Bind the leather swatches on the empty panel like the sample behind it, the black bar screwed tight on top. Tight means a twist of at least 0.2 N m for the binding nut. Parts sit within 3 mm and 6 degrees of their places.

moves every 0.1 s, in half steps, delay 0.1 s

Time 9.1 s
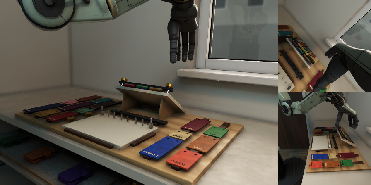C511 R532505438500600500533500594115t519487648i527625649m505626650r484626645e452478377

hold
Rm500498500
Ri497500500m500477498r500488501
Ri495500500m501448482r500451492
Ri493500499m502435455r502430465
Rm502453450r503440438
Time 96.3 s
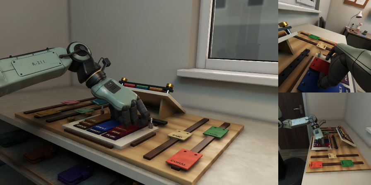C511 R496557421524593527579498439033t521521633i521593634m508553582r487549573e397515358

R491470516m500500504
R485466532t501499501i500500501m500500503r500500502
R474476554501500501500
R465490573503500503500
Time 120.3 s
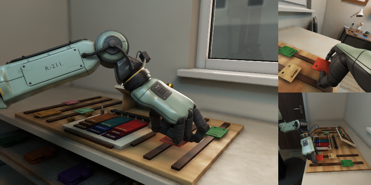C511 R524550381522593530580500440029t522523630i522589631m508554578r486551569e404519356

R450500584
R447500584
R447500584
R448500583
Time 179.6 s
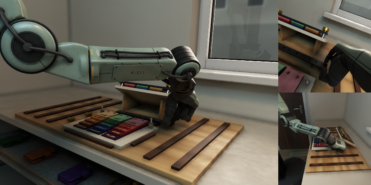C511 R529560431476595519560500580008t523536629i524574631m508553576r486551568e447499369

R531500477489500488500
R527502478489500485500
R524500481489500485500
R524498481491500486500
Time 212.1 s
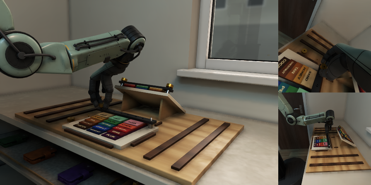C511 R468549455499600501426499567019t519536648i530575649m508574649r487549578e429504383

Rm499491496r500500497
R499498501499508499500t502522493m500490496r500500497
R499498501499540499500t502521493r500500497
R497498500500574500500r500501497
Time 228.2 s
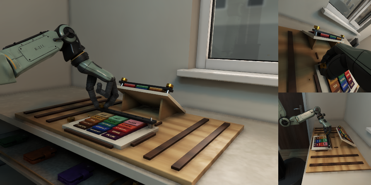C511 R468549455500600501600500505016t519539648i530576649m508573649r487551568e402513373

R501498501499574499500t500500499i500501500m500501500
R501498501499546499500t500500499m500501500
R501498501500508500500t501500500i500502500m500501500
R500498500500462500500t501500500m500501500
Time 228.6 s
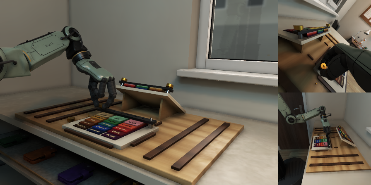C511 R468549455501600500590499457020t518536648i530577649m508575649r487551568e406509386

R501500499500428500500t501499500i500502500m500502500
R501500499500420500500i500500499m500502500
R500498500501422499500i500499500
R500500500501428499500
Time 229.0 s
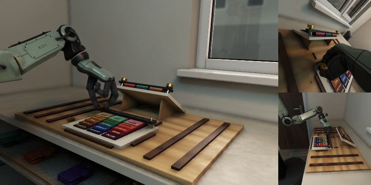C511 R468549455500600500600500499023t519535648i530578649m508577649r487551568e403512375

R500500500501434499500
R500500500503436500500
R499500499501436501500r500500501
R501500499501438501500
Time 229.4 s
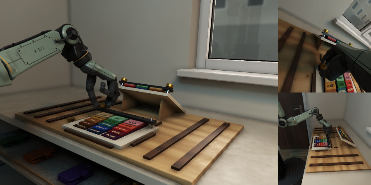C511 R468549455500600500587499550023t519535648i531577650m508578649r487551568e400514365

R501500499500438500500t500499500i500501500m500501500r500498505
R500500500500438500500t500498500r500498506
R500500500501438501500r500499506
R500500500501438501500i500501500m500501500r500499505
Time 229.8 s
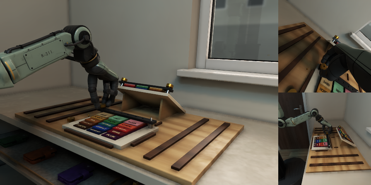C511 R468549455500600500554500584025t519534648i531578650m508578649r487550572e402514363

R503500500500436500500r500499505
R501500499500432500500i500501500
R500500500500430500500m500501501
R501500501499426501500t501499501r500500501
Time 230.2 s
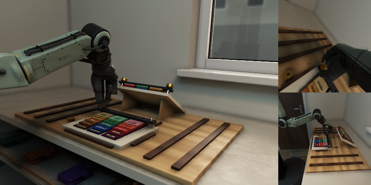C511 R468549455500600501507499600027t519533648i531579650m508579649r487548578e409513368

R501500501499420501500r500500501
R501500499499414501500t501503501i500497501m500496500
R500500500499412501500t500505500m500495500
R500498500499438501500i500496500
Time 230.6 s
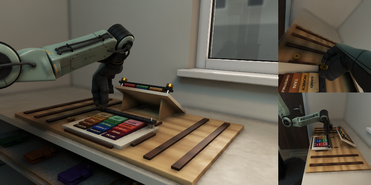C511 R468549455500600501449499586027t519533649i531579650m508579650r487548579e423508377

R500498500499472501500t500507498m500497499r500500499
Rt500503500m500499500r500500501
Rt500503500r500500501
Rr500500501
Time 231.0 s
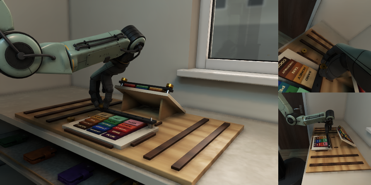C511 R468549455499600501426499568020t520536649i531575650m508575650r487548579e429504383

Rt500504499
hold
R499502501500530500500m500499499
R499502501500570500500t500505498
R497500497500586500500
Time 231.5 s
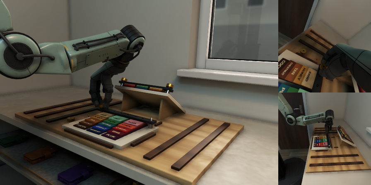C511 R468549455499600500433499574020t519535649i531575650m508575650r487548580e428505381

R496500499500586500500i500499500
R499500501501582499500t501505499
R499500501501578499500t501503499
R499500501501574499500t502507499i500497499m500497499r500500498
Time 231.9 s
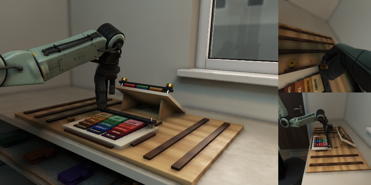C511 R468549455499600500490500600019t518536648i531575650m508575650r487548580e413512370

R499498501501568499500t502511497i499495498m500495498r500500496
R499498501501564499500t503512497
R499500501501564499500i499496499r500500496
R500498500500562500500r500500497
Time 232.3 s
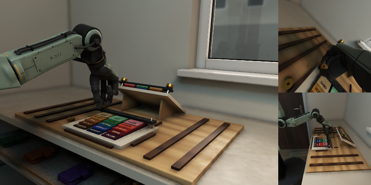C511 R468549455499600501542500591018t518537648i530573649m508575649r487549577e404514364

R500498500499562499500r500500497
R499500501500562497500t502510498r500500497
R499498501501564499500
R500498500500564500500t501509498r500501497
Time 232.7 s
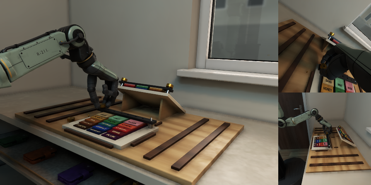C511 R468549455500600501578500562017t519538648i530574650m508575649r487549573e400515363

R501500501499566499500t501508498r500501497
R501500501499570499500t501506498i500497499m500497499r500501497
R500498500499574499500t501505499r500501498
R500500500499578501500t501503500i500499500m500499500r500501500
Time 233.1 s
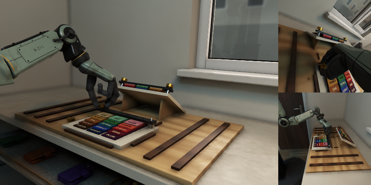C511 R468549455501600501599499516018t519537648i531574650m508575649r487550569e402514370

R501500501499580501500t500501500i499500500m500500499r500500502
R500498500497568500500t500499500m500501500r500499502
R500498500497540500500i500501500r500499501
R500500500499498499500i500501500m500501500
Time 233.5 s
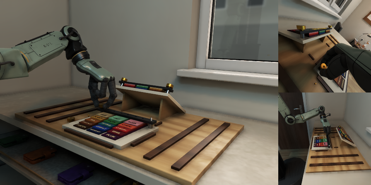C511 R468549455501600501592500461020t518536649i531575650m508576649r487550570e406509385

R500500500500450500500t501499500i500502500m500502500
R500500497499422501500t501497500i500503500m500504500
R500498497500420500500m500503500
R500500500501424499500i500502500m500501500r500499503
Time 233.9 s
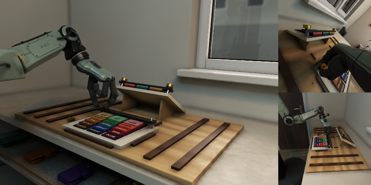C511 R468549455500600500599500487024t519535649i531577650m508578650r487549570e404512378

R500500500503428500500r500499506
R500500500501432501500i500501500r500499507
R501498499501434499500r500500505
R501498499501436499500r500500503
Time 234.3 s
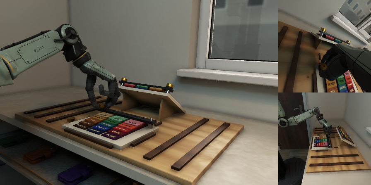C511 R468549455500600500591500541027t519533649i531579650m508579650r487548576e401514367

R500500500501438501500m500501500r500500502
R500500500501438501500
R500500500503438500500
R501500499501438501500
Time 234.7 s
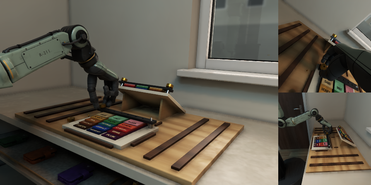C511 R468549455500600500562500579028t519533649i531579650m508580650r487548579e401515363

R501500499500438500500
R501498501500436500500
R500500500500432500500
R501500499500428500500
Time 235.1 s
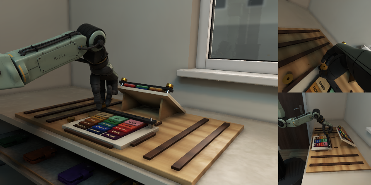C511 R468549455500600501518499598028t519532649i531579650m508580650r487548579e407513366

R501500499499424501500
R501500501499420501500t500502500i500498500m500499500
R501500501499414501500t500505500i500495500m500496500
R500500500499416501500
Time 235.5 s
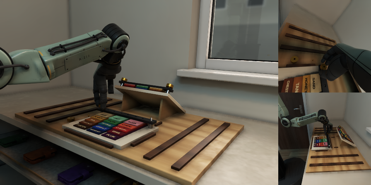C511 R468549455500600501461499592028t519533649i531579650m508580650r487548579e420509375

R500498500499444501500t500501500i500499500m500501500
R500498500499482501500t501507498i500498499m500499499r500500499
R499500501499532501500t501514496i499495498m499495498r500500497
R497500500499574501500t502521493i499492497m499491497r500500496
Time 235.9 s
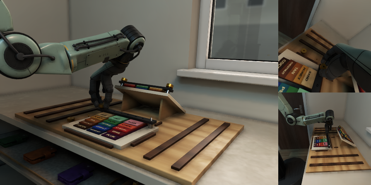C511 R468549455499600501428499569022t519536649i531575650m508578649r487548579e429504383

R496500499500588500500t503523492i498491497m499491497
R497498500501588499500t504521493m500494498r500500497
R497498503500582500500t504521493i498490497m500493497r500500497
R497498503500576500500i499490497r500500497
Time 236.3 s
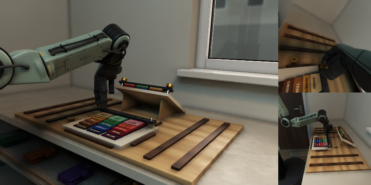C511 R468549455499600500479499598016t518539648i530574649m507574648r487548575e416511372

R499498501501572499500t504519494i499491498m500494498r500501497
R499498501500568497500t504518495i499492498r500501497
R497498503500564497500t504517495m500495498r500501497
R499498501501564499500t504515496i499493498m500496499r500501497
